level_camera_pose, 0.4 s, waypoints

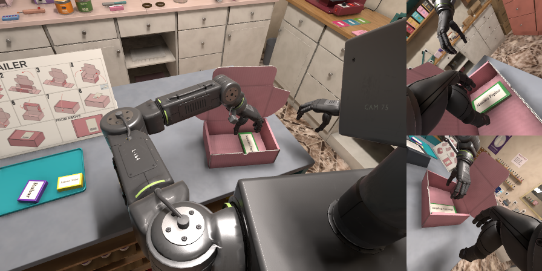R 378 532 545, -14 98 11, -76 -18 63, 58, tips 13 4 105, 17 74 105, 4 74 105, -11 75 103, -23 76 92. L 180 577 542, 0 100 0, -98 0 -22, 63, tips 13 -1 104, 18 -77 105, 3 -77 105, -11 -77 103, -23 -78 91. Base. Camera 685, 4 75 66, 100 -5 0
R595633386486598511424482563058t500500500i500500500m500500500r500500500l500500500 L545644385500600500402500478063t500500500i500500500m500500500r500500500l500500500 B500500500

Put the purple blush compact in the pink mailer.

R594633386487598511424482563057l500501500 L508643374500600500414500450063r501500500l500501500
